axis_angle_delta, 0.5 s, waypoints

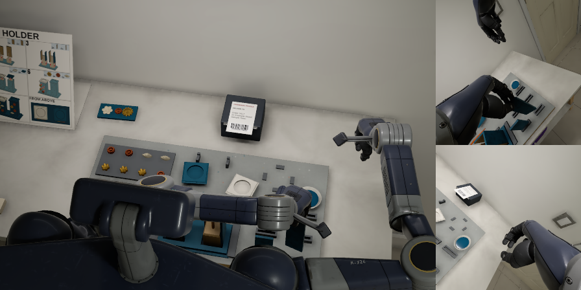R 551 -398 302, 0 0 -100, 98 18 0, 13, tips 15 33 125, 24 60 125, 6 61 125, -10 40 66, -21 39 59. L 362 -262 252, 2 -1 -100, -96 30 -2, 0, tips 15 -41 124, 24 -56 125, 6 -56 126, -9 -40 59, -20 -37 55. Base. Camera -419 -241 1621, 57 12 -81, 18 -98 -2

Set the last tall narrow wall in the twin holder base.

right position: 0.0 0.0 0.0; thumb: 0.0 0.0 0.0; index: 0.0 0.0 0.0; middle: 0.0 0.0 0.0; ring: 0.0 0.0 0.0; little: 0.1 0.0 -0.1
left position: -1.9 8.3 6.1; rotation: -0.01 -0.03 -1.00 25.9; thumb: 0.4 -2.8 -1.3; index: -0.3 1.3 -0.6; middle: -0.1 1.2 -0.6; ring: 0.0 0.0 0.0; little: 0.1 0.0 0.0
base: 0.0 0.0 0.0
